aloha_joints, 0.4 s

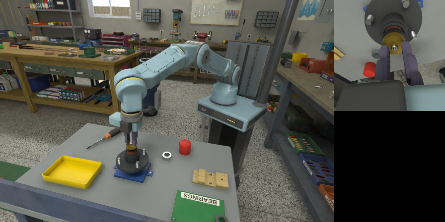R joints -5 64 -2 43 -24 86 -42, 763 56 138, 2 0 -100, 36 -93 1, 18. Torso joints 578. Camera 1024 470 505, -63 -63 -46, -72 70 3
[-0.091, 1.111, -0.033, 0.746, -0.412, 1.509, -0.740, 0.25, 0.578]

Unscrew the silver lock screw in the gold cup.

[-0.137, 1.161, -0.201, 0.647, -0.290, 1.594, 0.048, 0.25, 0.578]
